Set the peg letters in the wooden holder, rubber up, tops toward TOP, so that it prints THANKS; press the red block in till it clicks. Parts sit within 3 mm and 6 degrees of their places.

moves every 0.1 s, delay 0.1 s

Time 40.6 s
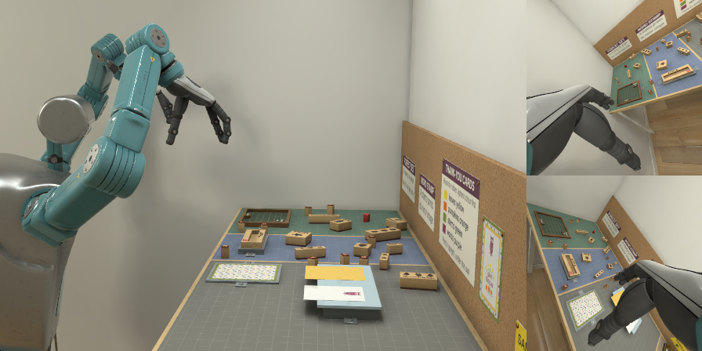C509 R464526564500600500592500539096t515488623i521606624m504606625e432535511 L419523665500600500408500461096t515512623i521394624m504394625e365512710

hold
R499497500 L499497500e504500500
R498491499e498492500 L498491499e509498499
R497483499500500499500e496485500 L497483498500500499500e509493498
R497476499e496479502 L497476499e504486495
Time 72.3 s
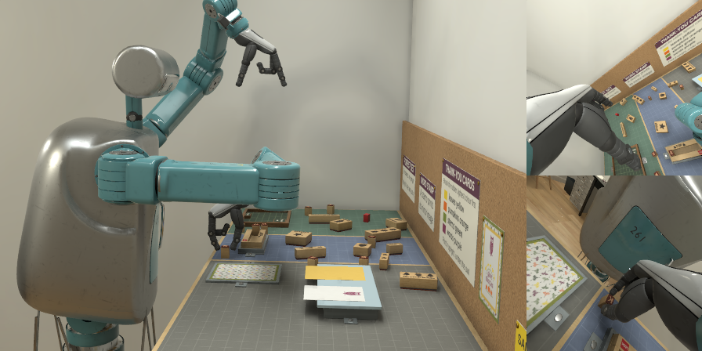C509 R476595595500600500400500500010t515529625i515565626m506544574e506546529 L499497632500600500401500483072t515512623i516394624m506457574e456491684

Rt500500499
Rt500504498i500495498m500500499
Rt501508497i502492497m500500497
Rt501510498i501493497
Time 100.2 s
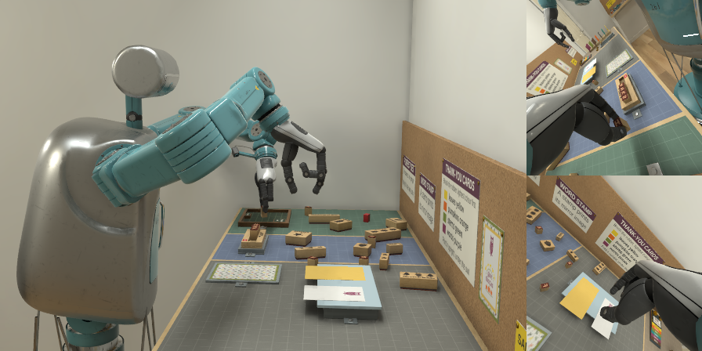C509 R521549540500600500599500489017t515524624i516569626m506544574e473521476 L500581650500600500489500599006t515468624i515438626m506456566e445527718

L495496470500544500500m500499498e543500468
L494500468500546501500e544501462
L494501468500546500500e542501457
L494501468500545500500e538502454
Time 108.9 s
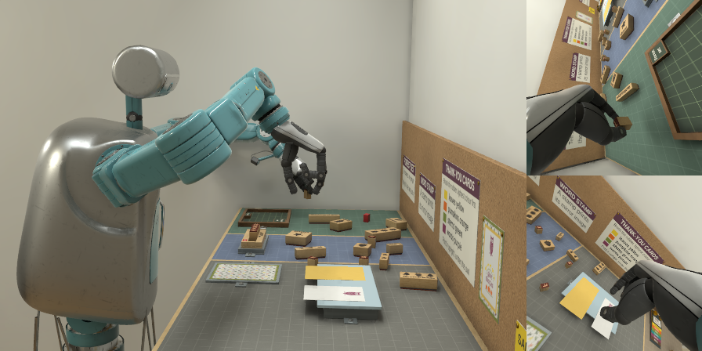C509 R521549539500600500599500489017t515524624i516569626m506544574e473521476 L534580705545586522456500590006t515468624i515438625m507456565e434537725

L477492451500533500500m500499498
L475499446500537500500
L475501445500538500500e514498495
L475501444500538501500
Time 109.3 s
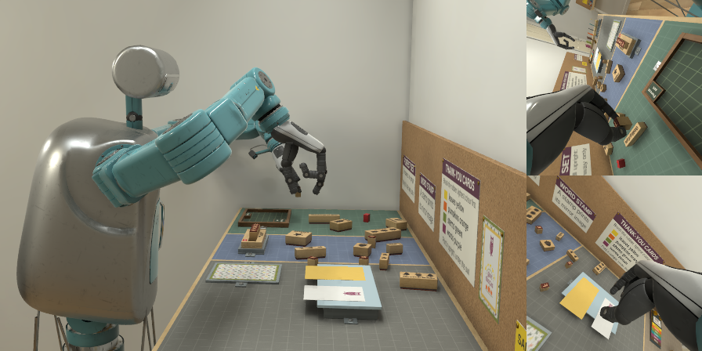C509 R521549540500600500599500489017t515524624i516569626m506544574e473521476 L524576684551586499503500600007t515468624i515438625m507455563e434537725

L475500444500537501500
L476501444499537501500
L477501445499538501500
L477501445500538500500e535497479
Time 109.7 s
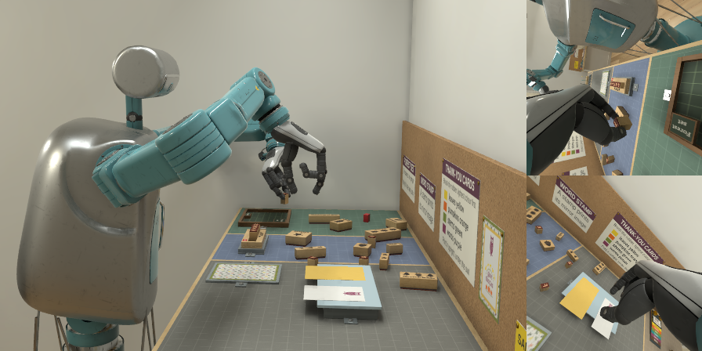C509 R521549540500600500599500489017t515524624i516569626m506544574e473521476 L513576659542586472555500583007t515468624i515438625m507455563e444537721

L477500444500537500500e539497473
L478500444500537500500e541497467
L478501444500537501500e542499461
L478502444500536501500e541499455
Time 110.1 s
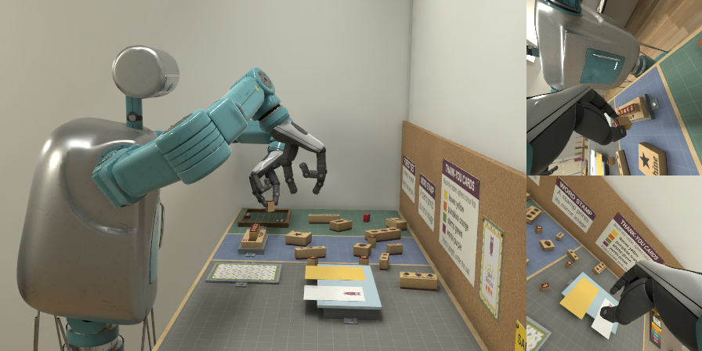C509 R521549540500600500599500489017t515524624i516569626m506544574e473521476 L503576634521586454591499541007t515468624i515438625m507455563e460536709

L479504447500534500500e537502452
L484514458499527500500e528507458
L489525471499519500500e519512468
L495525485500510500500
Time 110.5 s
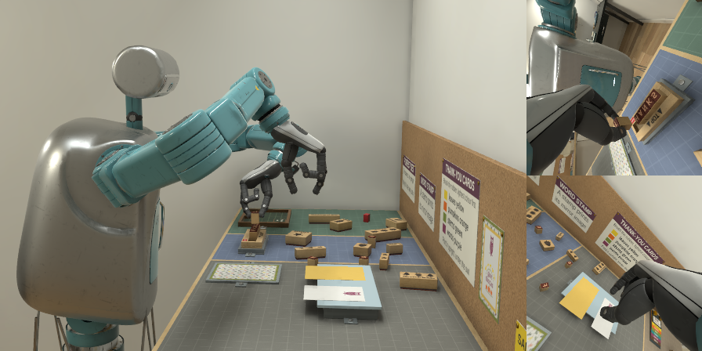C509 R521549539500600500599500489017t515524624i516569626m506544574e473521476 L493582612497586449600500494007t515468624i515438625m507455563e477538687

L498518495
L500509500
hold
hold
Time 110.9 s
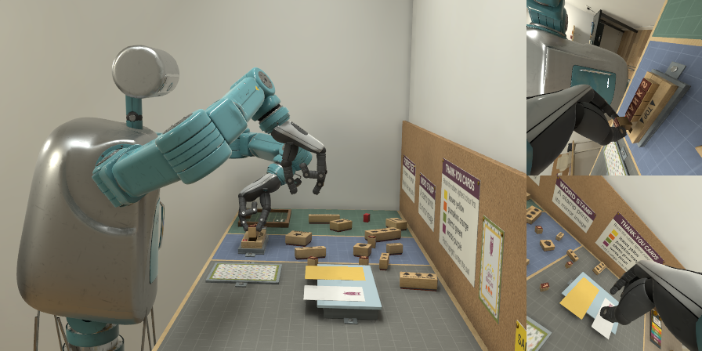C509 R521549540500600500599500489017t515524624i516569626m506544574e473521476 L493587611495586450600500491007t515468624i515438625m507455563e478541685

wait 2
L500501502501500500500
L501502503
L501503503501500499500
L501504501
